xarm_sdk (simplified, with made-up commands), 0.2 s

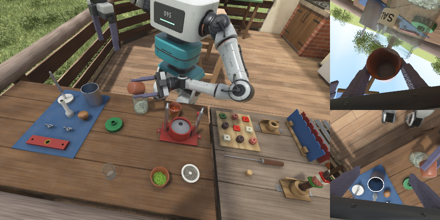R 422 -126 333, 0 0 -100, 0 100 0, 128. L 433 69 173, 87 -50 0, 41 71 -58, 70. Base. Camera 764 568 670, -51 -44 -74, -70 71 6
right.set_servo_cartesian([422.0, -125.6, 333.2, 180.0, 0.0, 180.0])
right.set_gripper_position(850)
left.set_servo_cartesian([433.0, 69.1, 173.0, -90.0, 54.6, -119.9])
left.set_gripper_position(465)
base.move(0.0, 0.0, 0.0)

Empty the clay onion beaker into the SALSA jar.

right.set_servo_cartesian([421.9, -125.6, 333.3, 180.0, 0.0, 180.0])
left.set_servo_cartesian([433.1, 69.1, 173.5, -90.0, 54.6, -119.9])
left.set_gripper_position(364)
